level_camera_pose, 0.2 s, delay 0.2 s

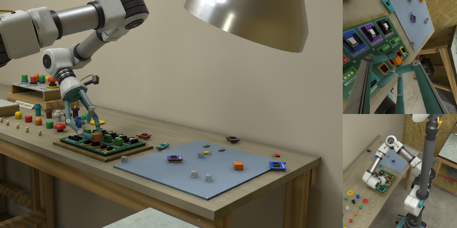R -222 363 1337, 51 70 -49, -34 -36 -87, 41, tips 0 -18 200, -38 -22 123, -15 10 200. Base. Camera 418, 0 22 98, 100 -2 0
R445591584551570451466464413041t500500500i500500500m500500500 B500500500

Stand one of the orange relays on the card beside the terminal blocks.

R444591584551570451466464413026t500507498m508490497
